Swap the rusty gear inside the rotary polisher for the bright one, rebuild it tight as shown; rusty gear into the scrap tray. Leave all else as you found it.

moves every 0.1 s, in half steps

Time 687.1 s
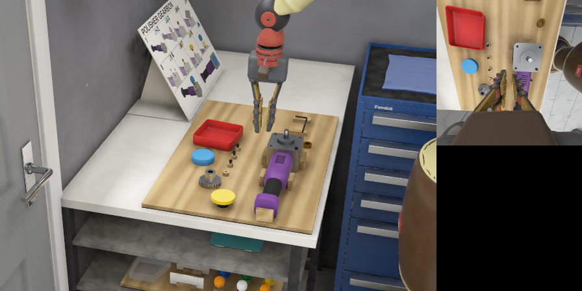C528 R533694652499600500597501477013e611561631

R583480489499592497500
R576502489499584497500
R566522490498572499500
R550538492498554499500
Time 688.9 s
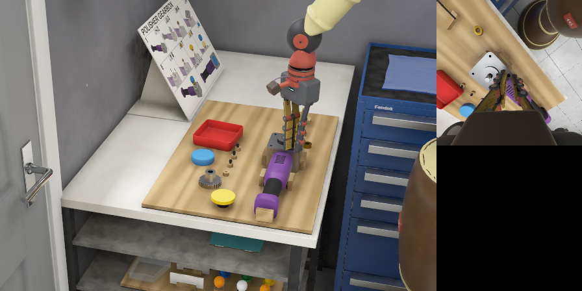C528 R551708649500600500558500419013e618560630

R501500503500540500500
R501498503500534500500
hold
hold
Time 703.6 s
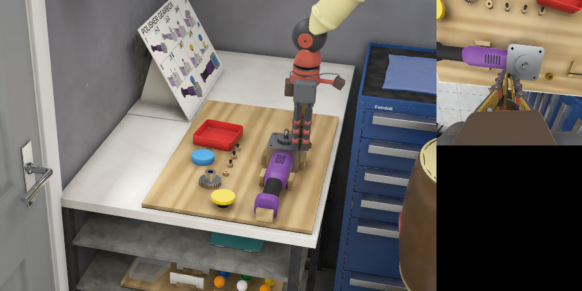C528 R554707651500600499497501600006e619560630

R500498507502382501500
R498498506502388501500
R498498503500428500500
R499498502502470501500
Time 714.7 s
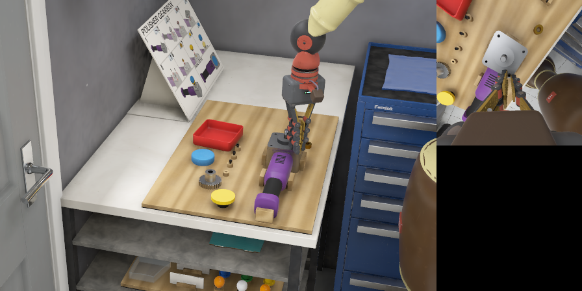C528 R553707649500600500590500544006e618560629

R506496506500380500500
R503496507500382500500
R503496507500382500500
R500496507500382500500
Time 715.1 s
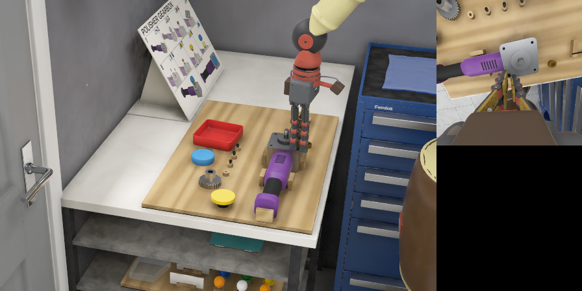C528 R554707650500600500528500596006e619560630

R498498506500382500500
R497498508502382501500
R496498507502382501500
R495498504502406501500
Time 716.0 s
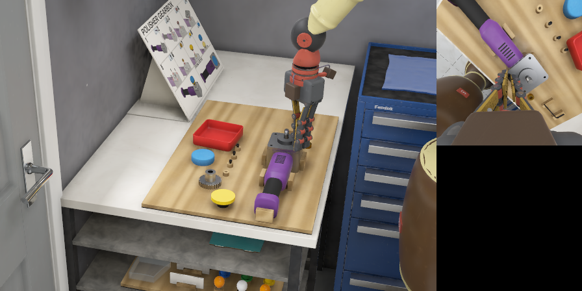C528 R554707652500600500438500579006e619560631

R498498499502500501508
hold
R498498499499502502500
hold
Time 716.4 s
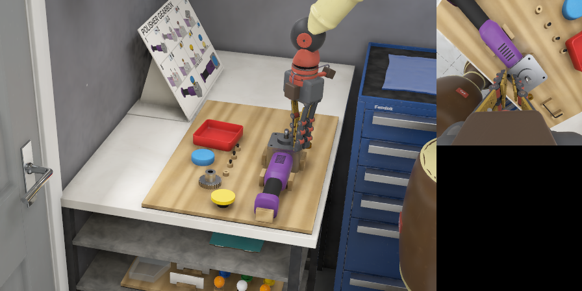C528 R553707652500600500438500578015e619560631

hold
R504496498500526500500
R505496496500570500500
R506496494500604500500
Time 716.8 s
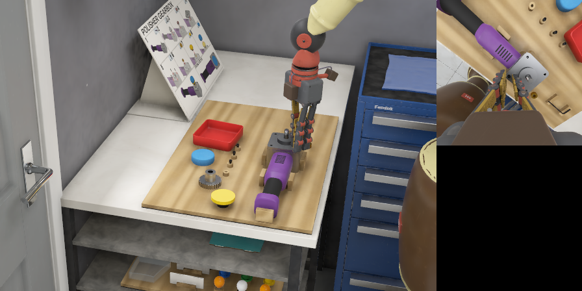C528 R553707651500600500456500590015e619560630

R504498493500616500500
R502498494500618500500
R502498494500618500500
R500498496499620502500
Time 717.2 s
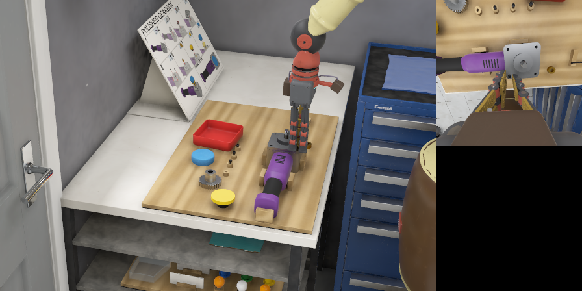C528 R553707650500600500535499594015e619560630

R499498494499620502500
R498496496500618500500
R497496498500618500500
R496498500500618500500
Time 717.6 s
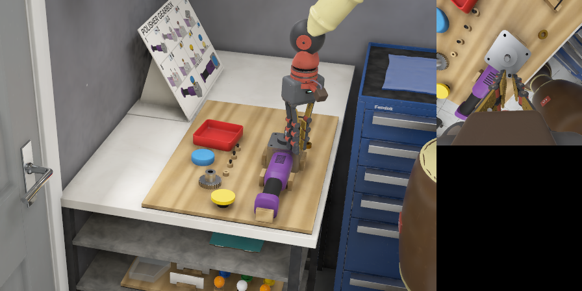C528 R552707649500600500593500537015e618560630

R496498500499618502500
R494496501499618502500
R495496504500618500500
R497496505500618500500
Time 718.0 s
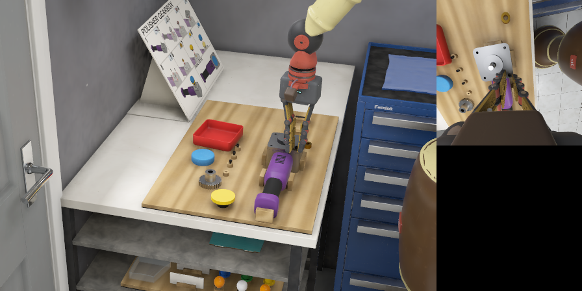C528 R551707649500600500590500456014e618560630

R498498506500620500500
R500498504500594500500
R501498503500550500500
hold
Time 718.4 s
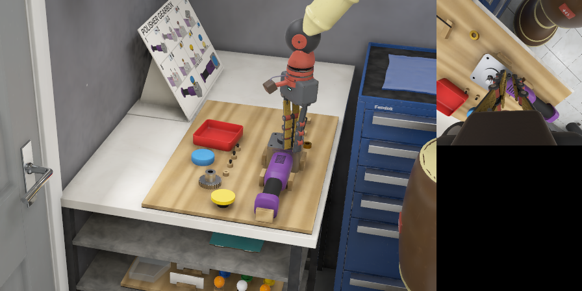C528 R550707650500600500547500412015e617561630

hold
hold
R502496501500500500485
hold
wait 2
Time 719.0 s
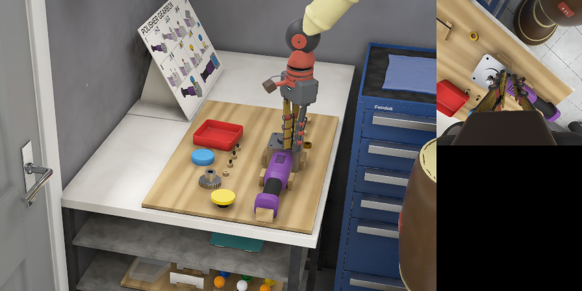C528 R550707650500600500546500411015e617561630

hold
hold
hold
hold
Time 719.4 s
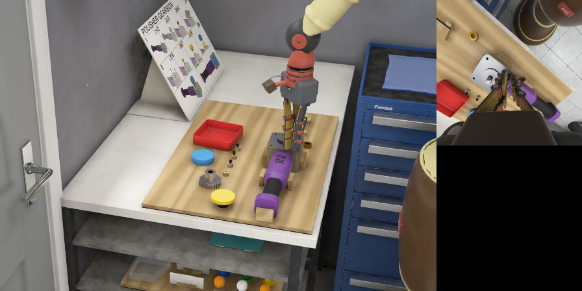C528 R550707650500600500546500411007e617561630

hold
hold
R504496500502476501500
R506496499500434500500
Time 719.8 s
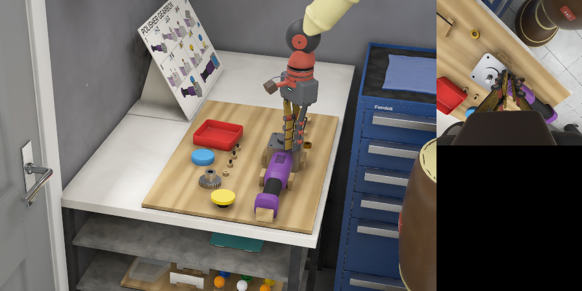C528 R550707650500600500555500417007e617560630

R507496497500400500500
R508496498500386500500
R507496500500384500500
R509496501500386500500
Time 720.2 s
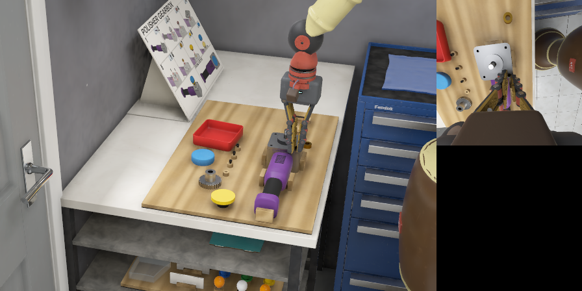C528 R552707649500600500598500480007e618560630

R508496503500386500500
R507496504500386500500
R506496506500386500500
R506498506500386500500
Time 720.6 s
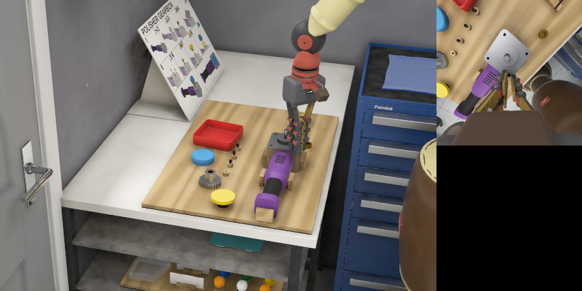C528 R553707649500600500583500556007e619560630

R503498507500384500500
R502498508500384500500
R500498507500386500500
R499498509502386501500
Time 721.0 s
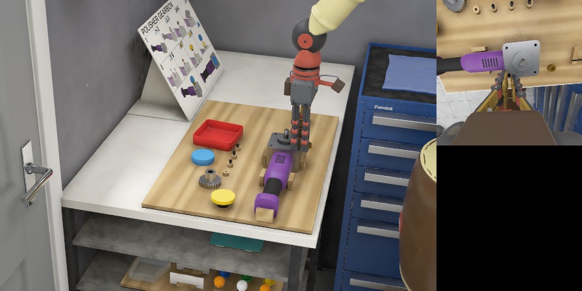C528 R554707650501600500518500598007e619560630

R497498508502386501500
R496498507501386503500
R494498506501386503500
R495498504501384503500
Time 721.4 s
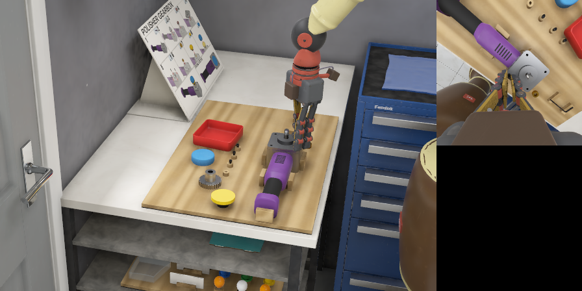C528 R554707652501600500442500582007e619560631

R493496503502408501500
R496494500500452500500
hold
R499492497
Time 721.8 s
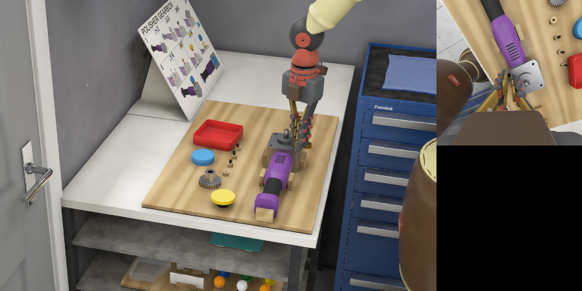C528 R553707652501600500420501559007e618560631

R499492497501500503500
R499492497
hold
hold
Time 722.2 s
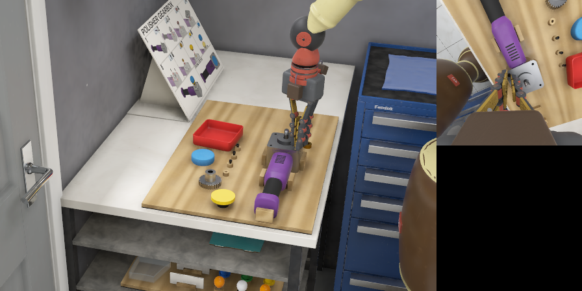C528 R553706652500600501419500559007e619560630

hold
hold
R502492501
R502486501
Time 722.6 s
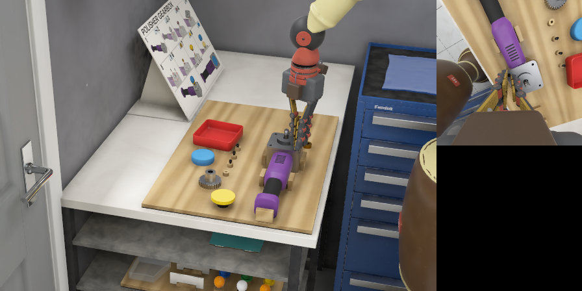C528 R553706652500600500420500559007e619560630

R500476500
R498470499500502500500
R487466499500508500500
R472470496500514500500
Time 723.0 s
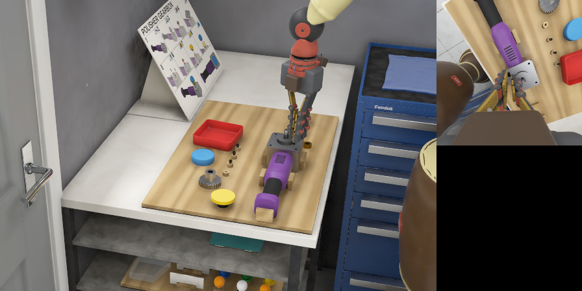C528 R551700652500600501422500562007e622558629

R449480491498524499500
R430492486498532499500
R411506484500542500500
R399518481501546503500
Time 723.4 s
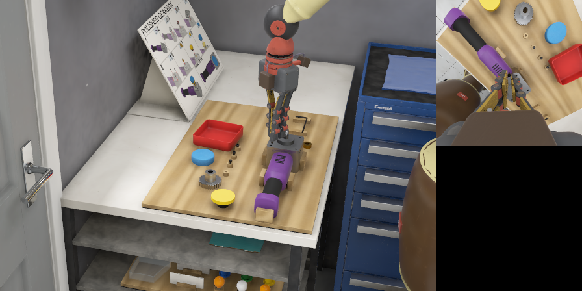C528 R535700649501600500439500579007e613561630

R396530481501548503500
R400536482501548503500
R414544486498542503500
R431548489500534504500
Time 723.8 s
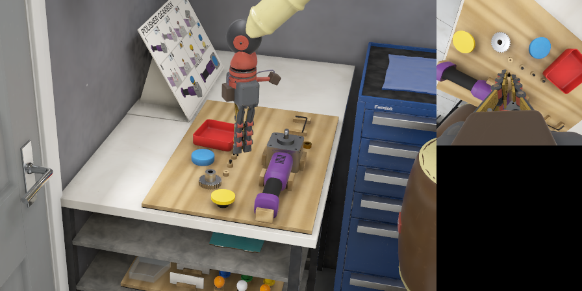C528 R515708645501600500466500594007e596571630

R455544493500522504500
R474536496501514503500
R491522499
R499512502
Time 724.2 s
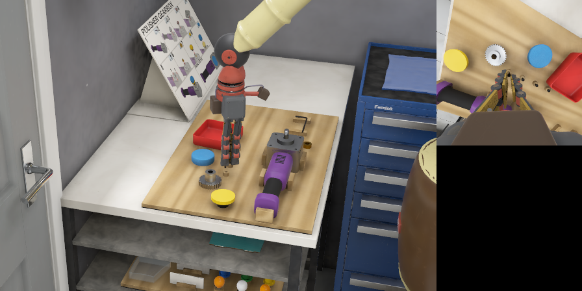C528 R510715644500600500475500597007e588577630

R502502501
hold
hold
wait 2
R504504500
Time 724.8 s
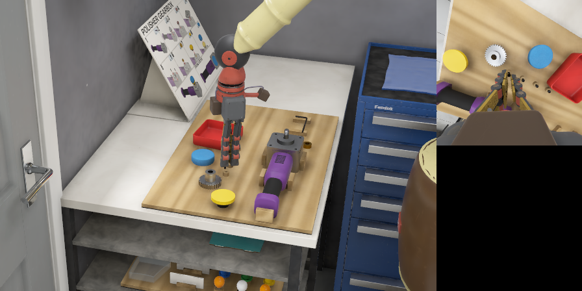C528 R510716644500600500475500597007e588578630

R506510502
R506514502
R503510502
hold
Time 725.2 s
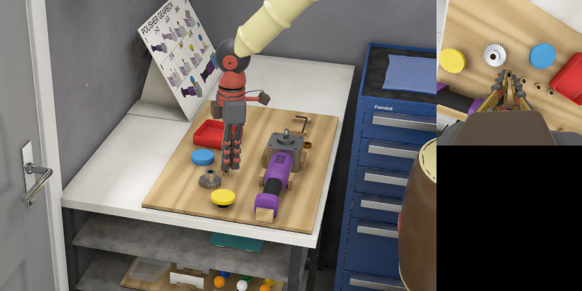C528 R510719644500600500475500597007e587579631

hold
hold
hold
hold
R502504501
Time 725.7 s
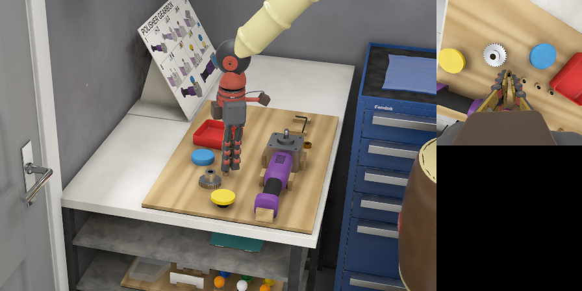C528 R510719644500600500475500597007e587579631

R502510501
hold
R502502501
hold
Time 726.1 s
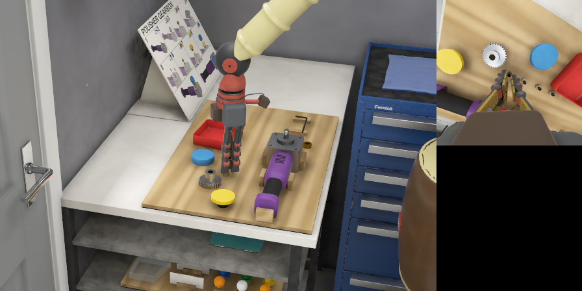C528 R510720644500600500475500597007e586580631

hold
R503500499500502500510
R503500499500502500506
hold
hold
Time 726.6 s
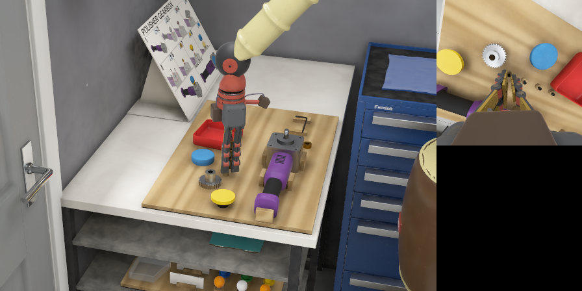C528 R510720644500600501476499597007e586580631

hold
R503498502
R505492503
R507484504499502502500
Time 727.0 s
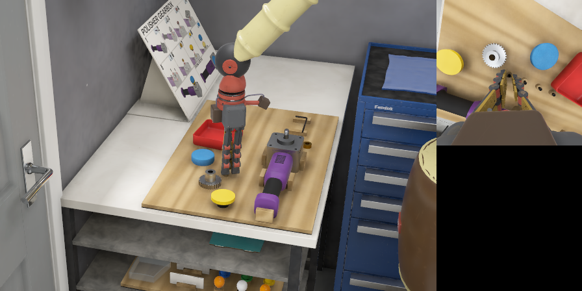C528 R510721644500600500475500597013e586580631

R516470508499506502500
R527452513500512500500
R545436522500522500500
R563424528500532500500
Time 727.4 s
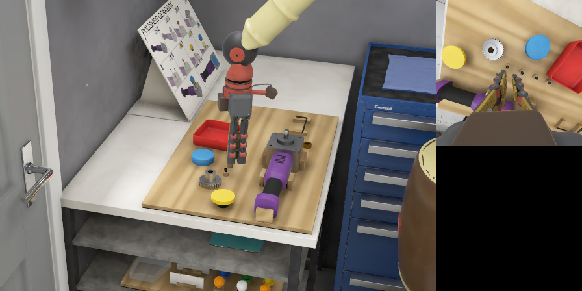C528 R515713646500600500484500599013e593574631

R581422537498538499500
R589428542498544499500
R592442545499546497500
R589458542499544497500
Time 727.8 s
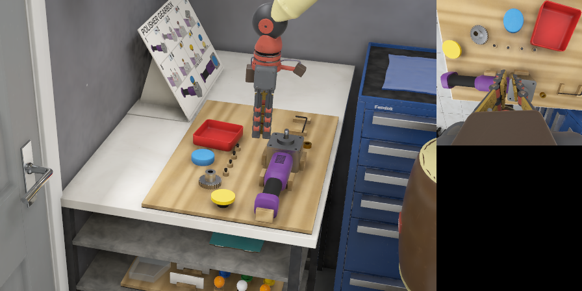C528 R532699654499600500513500599013e610562632

R577476535499538497500
R561492527501530498500
R540502519502520497500
R522504510501510498500
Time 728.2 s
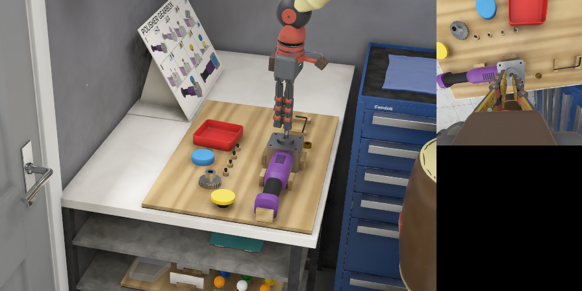C528 R545696660499600500534500594013e619559632

R511504505
hold
hold
hold
R501498498500502500540
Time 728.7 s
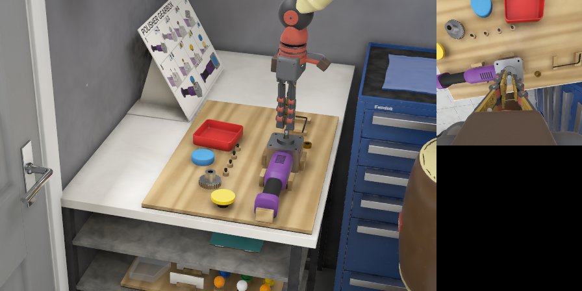C528 R546697660500600500535500594013e619559633

R500498500500502500540
R502498501500500500540
R502496501500500500540
R503496499500500500540
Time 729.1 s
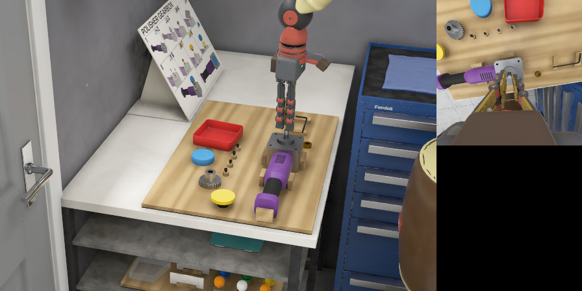C528 R546697660500600500536500593017e619559633

R503496499500500500540
R503498499500500500538
hold
hold
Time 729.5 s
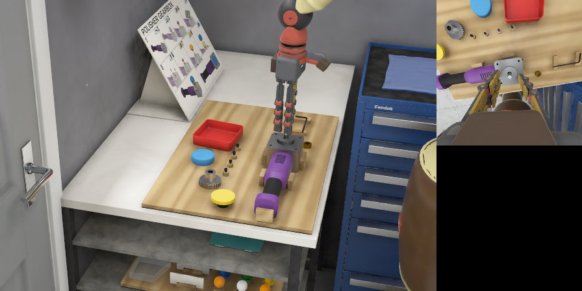C528 R546697660500600500536500593050e619559633

R502496501
hold
hold
R503508499
